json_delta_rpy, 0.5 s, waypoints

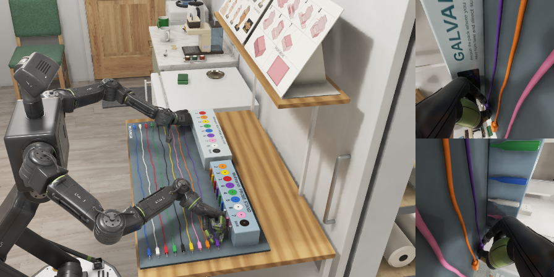R 613 -408 22, 1 -82 -58, 100 2 0, 1, tips 15 35 124, 16 57 125, 6 44 65, -10 41 58, -21 41 53. L 614 407 22, 2 82 -57, -100 2 -1, 0, tips 14 -38 124, 16 -58 126, 6 -44 68, -10 -40 60, -21 -39 55. Base. Camera 342 -1471 1148, 18 82 -54, 98 -20 2

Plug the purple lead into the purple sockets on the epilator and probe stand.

{"right": {"position": {"x": -10.5, "y": 0.6, "z": 42.4}, "rotation": {"roll": 9.3, "pitch": -4.0, "yaw": -5.1}, "grip": 0.00, "thumb": {"thumb_x": 0.9, "thumb_y": 11.6, "thumb_z": -3.9}, "index": {"index_x": 2.0, "index_y": -12.0, "index_z": -4.2}, "middle": {"middle_x": 0.0, "middle_y": 0.5, "middle_z": -2.7}, "ring": {"ring_x": -0.5, "ring_y": 0.9, "ring_z": -1.4}, "little": {"little_x": 0.1, "little_y": 0.7, "little_z": -1.5}}, "left": {"position": {"x": -11.6, "y": -0.3, "z": 40.9}, "rotation": {"roll": -9.9, "pitch": -3.0, "yaw": 5.4}, "thumb": {"thumb_x": 4.6, "thumb_y": -23.5, "thumb_z": -10.0}, "index": {"index_x": 4.2, "index_y": 27.7, "index_z": -13.3}, "middle": {"middle_x": 0.0, "middle_y": 0.0, "middle_z": -3.5}, "ring": {"ring_x": 0.0, "ring_y": -1.0, "ring_z": -2.5}, "little": {"little_x": -0.1, "little_y": -1.0, "little_z": -2.3}}}
